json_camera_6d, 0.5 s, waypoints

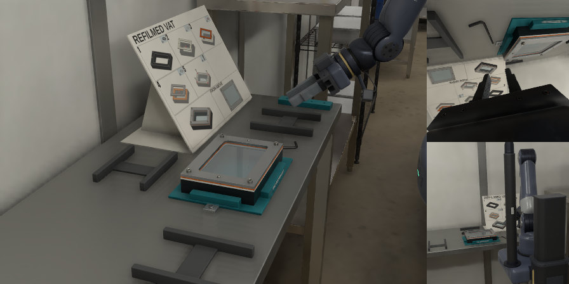R 181 -100 1202, -82 52 24, 0 41 -91, 35. Base. Camera 1382, -1 -91 -40
{"arm": {"position": [0.181, -0.100, 1.202], "rotation": [0.572, 0.747, 0.339, 0.001, 0.413, -0.911], "gripper": 0.035}, "base": [0.000, 0.000, 0.000]}

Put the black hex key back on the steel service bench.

{"arm": {"position": [0.181, -0.103, 1.200], "rotation": [0.567, 0.749, 0.343, 0.010, 0.410, -0.912], "gripper": 0.035}, "base": [0.000, 0.000, 0.000]}
